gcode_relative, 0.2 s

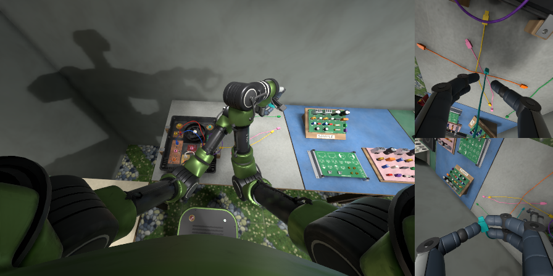R 528 -224 375, 31 -50 -81, -51 63 -59, 8, tips 0 -13 129, 12 11 131, -12 13 131. L 566 -136 117, -6 -34 -94, 96 23 -14, 27, tips 0 21 145, 12 -16 146, -12 -31 146. Base. Camera 103 5 802, 52 3 -85, 6 -100 0

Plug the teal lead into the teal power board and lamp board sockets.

T1 G91 G1 X-6.7 Y-36.4 Z-17.8 A0.7 B-1.0 C0.0 S0.0
T2 G91 G1 X-2.0 Y-10.5 Z-4.3 A0.0 B0.0 C0.0 S27.0
